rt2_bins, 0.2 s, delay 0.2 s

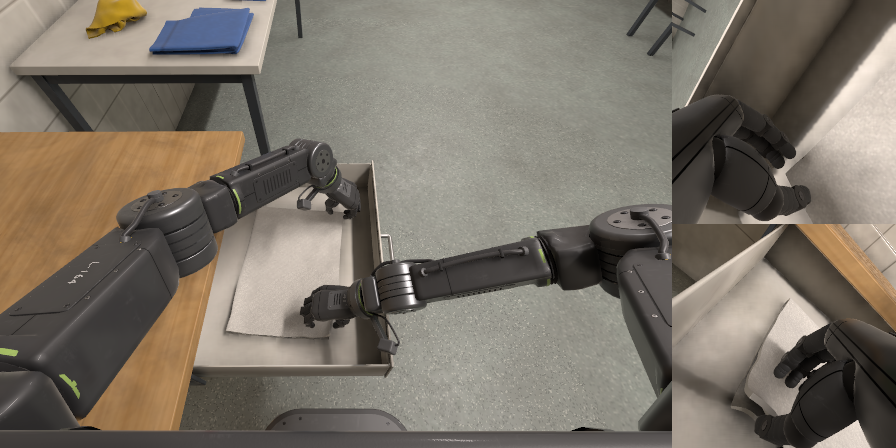R 326 23 710, 1 14 -99, 8 99 14, 34, tips 12 16 105, 18 63 105, 4 63 105, -10 63 102, -23 65 92. L 592 -6 709, 20 20 -96, 8 97 22, 25, tips 12 -21 105, 17 -58 105, 3 -58 106, -10 -58 102, -23 -60 92. Base. Head 0 55. Camera 126 -1 1334, 57 0 -82, 0 -100 0

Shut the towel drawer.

0 128 126 133 128 128 128 120 128 127 128 128 129 128 128 129 128 128 129 128 128 130 128 128 129 134 125 130 128 173 128 128 128 128 128 128 128 128 128 128 128 128 128 127 128 128 128 128 128 128
